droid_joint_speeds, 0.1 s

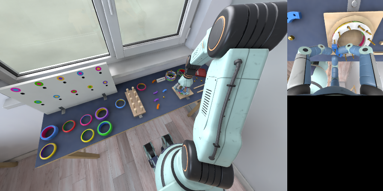R joints 34 24 109 5 44 83, 334 -257 40, -11 3 -99, -52 -86 4, 17, tips 0 -17 132, 16 8 133, -13 7 132. Torso joints 183. Base. Camera 43 182 640, 51 -22 -83, -39 -92 0

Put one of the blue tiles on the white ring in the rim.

[-0.03, -0.17, -0.05, 0.00, 0.22, 0.17, 0.83, 0.000, 0.000, 0.000, 0.000, 0.000, 0.000, -0.010, 0.002, -0.001, 0.000, 0.000, 0.000, 0.00]
